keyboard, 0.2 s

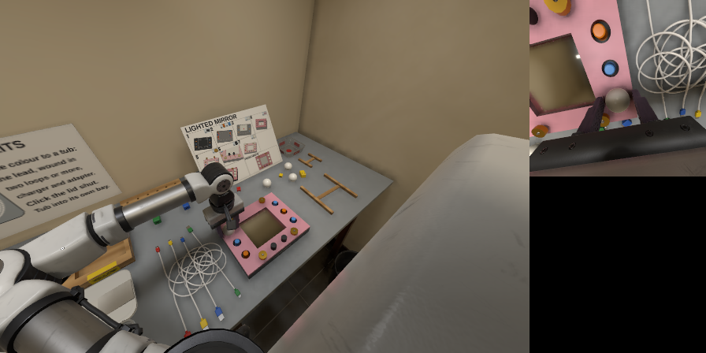R -120 524 346, 0 100 1, -78 0 -62, 50. Base. Head -38 40. Camera 575, 0 65 76, 100 0 0

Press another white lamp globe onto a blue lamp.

> r10
